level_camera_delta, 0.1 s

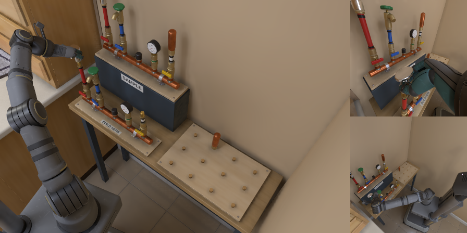R -363 792 933, 18 75 64, 96 1 -28, 17, tips 12 22 104, 18 52 106, 3 52 105. Base. Camera 1105, 3 78 62, 100 -4 0

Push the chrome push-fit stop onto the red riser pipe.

R500507499502500500485t502514497i499489496m500498499 B500500500
